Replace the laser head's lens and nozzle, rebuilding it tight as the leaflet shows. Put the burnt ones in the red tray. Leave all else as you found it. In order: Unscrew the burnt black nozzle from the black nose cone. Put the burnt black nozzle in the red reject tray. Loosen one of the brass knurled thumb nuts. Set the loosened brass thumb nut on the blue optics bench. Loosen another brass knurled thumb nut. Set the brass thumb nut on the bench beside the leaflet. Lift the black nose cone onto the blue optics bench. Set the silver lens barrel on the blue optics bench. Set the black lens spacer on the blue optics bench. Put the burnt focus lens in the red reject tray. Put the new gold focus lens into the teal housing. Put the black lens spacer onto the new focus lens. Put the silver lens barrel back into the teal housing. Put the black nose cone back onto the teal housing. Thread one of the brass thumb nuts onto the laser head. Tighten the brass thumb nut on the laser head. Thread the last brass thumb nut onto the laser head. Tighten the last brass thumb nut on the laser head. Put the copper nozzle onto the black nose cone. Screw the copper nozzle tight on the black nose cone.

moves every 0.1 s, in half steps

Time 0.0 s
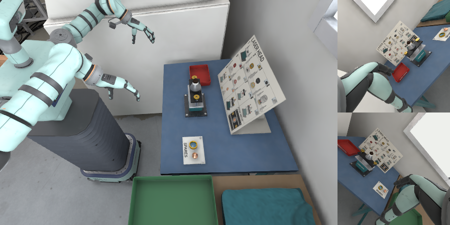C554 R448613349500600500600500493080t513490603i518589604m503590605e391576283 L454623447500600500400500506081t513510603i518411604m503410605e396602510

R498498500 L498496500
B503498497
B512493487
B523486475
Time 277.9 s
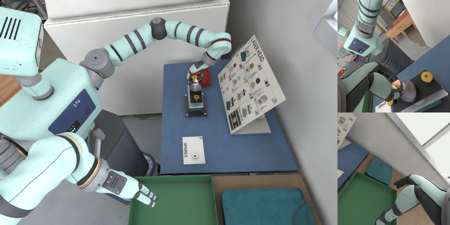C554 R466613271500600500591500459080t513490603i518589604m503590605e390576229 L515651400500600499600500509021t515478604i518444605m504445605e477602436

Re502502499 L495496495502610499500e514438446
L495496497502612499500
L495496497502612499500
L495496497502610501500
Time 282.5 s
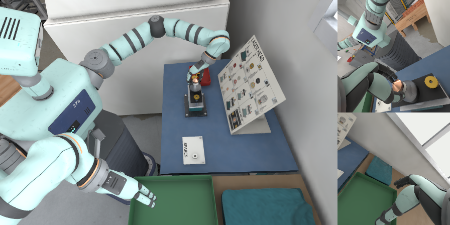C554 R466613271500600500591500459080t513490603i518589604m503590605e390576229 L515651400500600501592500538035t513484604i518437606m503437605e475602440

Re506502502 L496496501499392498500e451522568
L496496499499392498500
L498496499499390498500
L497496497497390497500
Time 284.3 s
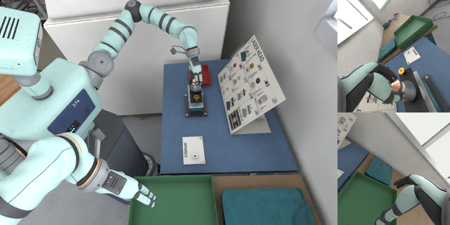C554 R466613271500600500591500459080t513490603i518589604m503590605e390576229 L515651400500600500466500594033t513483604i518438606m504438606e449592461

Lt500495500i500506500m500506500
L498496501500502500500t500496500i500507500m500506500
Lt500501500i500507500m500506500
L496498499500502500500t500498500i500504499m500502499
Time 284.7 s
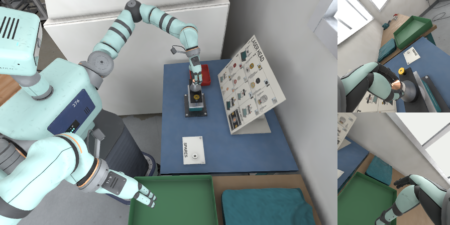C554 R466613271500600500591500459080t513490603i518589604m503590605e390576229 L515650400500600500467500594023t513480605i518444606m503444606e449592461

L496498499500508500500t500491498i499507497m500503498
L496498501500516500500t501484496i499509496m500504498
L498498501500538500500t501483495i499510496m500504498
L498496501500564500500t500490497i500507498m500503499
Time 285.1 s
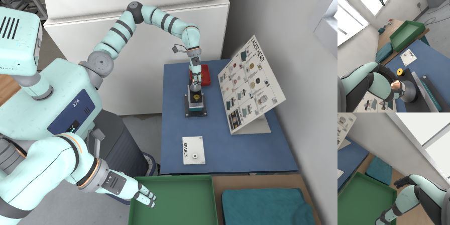C554 R466613271500600500591500459080t513490603i518589604m503590605e390576229 L515651400500600500482500598021t513478604i518445605m503444605e452595460

L498496499501588498500t500490498i500508498
L498498499502602499500t500489497i499510497m501505498e570544454
L498496499502608501500t500487496
L499496498502610501500t500486496i499511497
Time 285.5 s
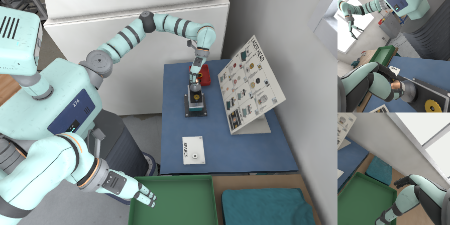C554 R466613271500600500591500459080t513490603i518589604m503590605e390576229 L515651400501600500552500585021t514478604i518445605m503444605e465604452

L499496498502610501500
L499496498502610501500
L497496495502610501500
L497496495502610499500
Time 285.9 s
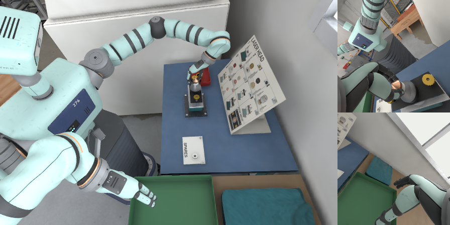C554 R466613272500600500591500459080t513490603i518589604m503590605e390576229 L515651400500600499598500519021t515478604i518446605m504444605e476602438

L497496495502610499500
L497496495504610499500
L497496497504612499500t497485496
L495496497502612501500
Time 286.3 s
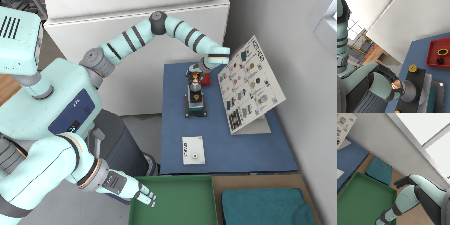C554 R466613271500600500591500459080t513490603i518589604m503590605e390576229 L515651400500600500580500440021t515478604i518445605m504445605e478592429

L495496497502610501500
L495496497502610501500
L493496496500612500500t495485496
L493496496500612500500
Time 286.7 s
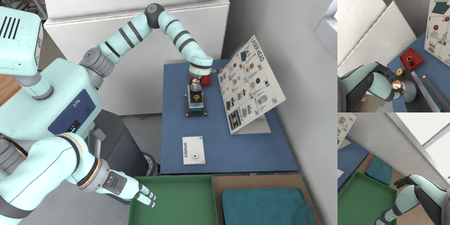C554 R466613271500600500591500459080t513490603i518589604m503590605e390576229 L516651400500600500509500400021t515478604i518445605m504444605e474586432

L492496498500610500500
L492496498500610500500
L492496500500610500500
L492496500500610500500
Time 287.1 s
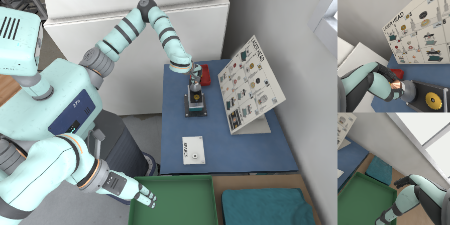C554 R466613271500600500591500459080t513490603i518589604m503590605e390576229 L516651400500600501432501426021t514478604i518445606m504444605e465585445

L492496500498610499500
L491496502498612499500
L493498502498610501500
L493496502498602499500
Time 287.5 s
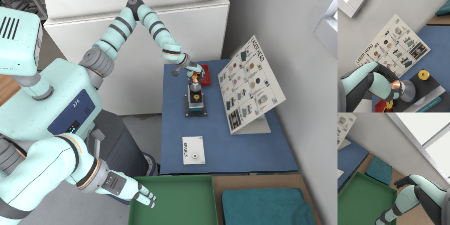C554 R466613271500600500591500459080t513490603i518589604m503590605e390576229 L515651399499600501400499501021t513477604i518445606m504443605e450590459

L495496503497564497500
L497496503
L497496503498504499500
hold
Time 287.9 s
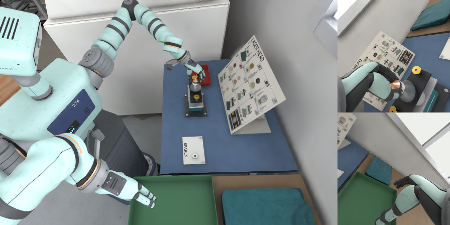C554 R466613271500600500591500459080t513490603i518589604m503590605e390576229 L515651399501600500404501529021t512477604i518445606m504443605e446591462

hold
L497496503500498500500t499490497i500509497m500505498
Lt500497499i500503499m500502499
L497496503500494500500t500501500i500499500m500499500
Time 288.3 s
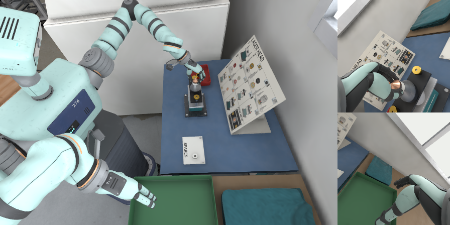C554 R466613271500600500591500459080t513490603i518589604m503590605e390576229 L515651399501600501404500528022t513477604i519444606m503442605e446590462

L497496503500486500500t500501500i499499500m500499500
L498496501498460499500t499502500i499499500m500498500
L496498499498430499500t499502500i499499500m500497500
L496498499500408500500t500505500i500494500m500495500
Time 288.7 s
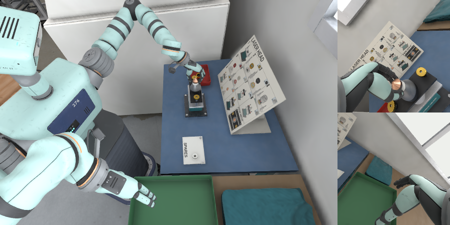C554 R466613271500600500591500459080t513490603i518589604m503590605e390576229 L515651400500600500400500499027t512479604i518440606m503440605e450590460

L498496499500396500500t500505500i500495499m500497500e572480440
L499496498501392498500
L499494498502390499500i500500499
L497496497502390501500i500501500
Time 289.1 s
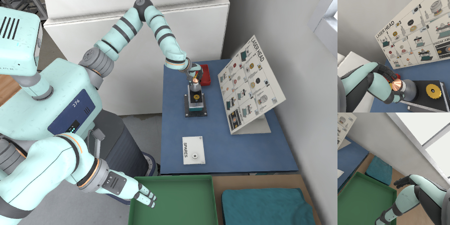C554 R466613271500600500591500459080t513490603i518589604m503590605e390577229 L515651400500600499432500427035t512484604i518436605m504437605e464586446

L497496497502390501500
L496496499502390501500
L496498499500390500500
L498498499500390500500
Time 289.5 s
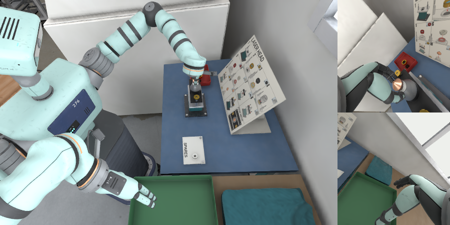C554 R466613271500600500591500459080t513490603i518589604m503590605e390576229 L515651400500600500509500400035t512484604i518437605m504437605e474586433

L498496499500392500500
L498496499500392500500
L496498501500392500500
L496498501500394500500
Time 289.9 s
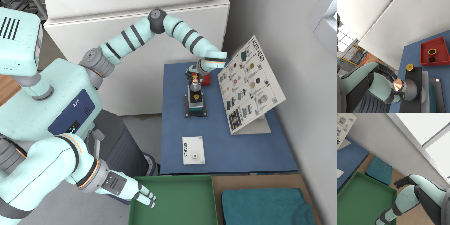C554 R466613271500600500591500459080t513490603i518589604m503590605e390576229 L515651399500600500580500440035t512484604i518437605m504437605e478591429

L498498501500394500500
L498498501500392500500
L498498501501392498500
L497498503501392498500e473550557
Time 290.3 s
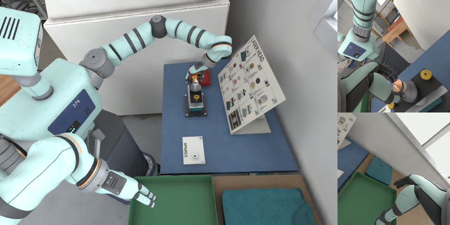C554 R466613271500600500591500459080t513490603i518589604m503590605e390576229 L515651399500600501598500518035t512484604i518437605m504437605e476601437

L495498503499392498500
L496496501499390498500
L498496499499390498500
L499496498497392497500
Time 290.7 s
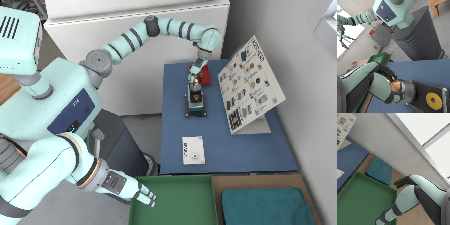C554 R466613272500600500591500459080t513490603i518589604m503590605e390576229 L515651400500600502553498585035t512484604i518437605m504437605e466606451

L497494497497392497500
L497494497499390498500
L497496497499398498500
L495496497497438497500
